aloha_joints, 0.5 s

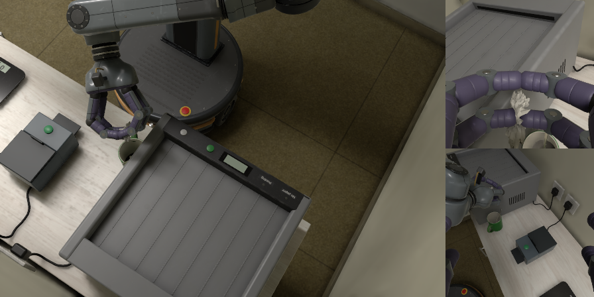R joints 60 45 -26 109 -91 84 -102, 588 -48 529, 38 69 -61, 88 -47 3, 151, tips 22 -87 176, 22 87 176, -22 87 176, -22 -87 176. L joints 112 53 -118 115 -138 93 1, 657 320 277, 60 61 -52, 57 -78 -26, 0, tips 22 7 156, 22 -5 157, -22 -10 155, -22 9 154. Torso joints 687. Camera 935 681 1273, -35 -15 -92, -53 85 6
[1.961, 0.929, -2.063, 2.011, -2.414, 1.629, 0.026, 0.00, 0.022, 0.007, 0.156, 0.022, -0.005, 0.157, -0.022, -0.010, 0.155, -0.022, 0.009, 0.154, 1.041, 0.778, -0.453, 1.896, -1.581, 1.458, -1.779, 1.00, 0.022, -0.087, 0.176, 0.022, 0.087, 0.176, -0.022, 0.087, 0.176, -0.022, -0.087, 0.176, 0.687]

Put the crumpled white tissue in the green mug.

[1.731, 0.660, -2.100, 1.818, -2.475, 1.781, 0.326, 0.00, 0.022, -0.008, 0.146, 0.022, 0.018, 0.139, -0.022, 0.010, 0.142, -0.022, -0.009, 0.142, 1.039, 0.779, -0.451, 1.898, -1.580, 1.456, -1.779, 1.00, 0.022, -0.087, 0.176, 0.022, 0.087, 0.176, -0.022, 0.087, 0.176, -0.022, -0.087, 0.176, 0.687]
